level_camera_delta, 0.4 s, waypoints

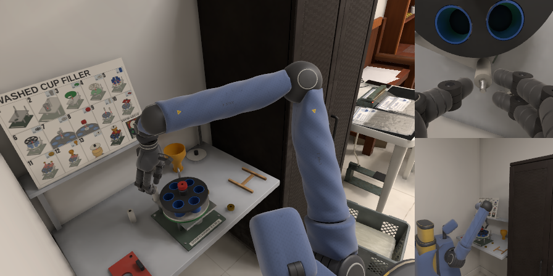R -269 676 771, -15 99 7, -41 0 -91, 23, tips 0 -25 177, 15 20 178, -15 22 178. Base. Camera 838, -5 54 84, 100 10 0

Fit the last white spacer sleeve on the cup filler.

R429516487495506489504t500499500i500504500m500503500 B500500500
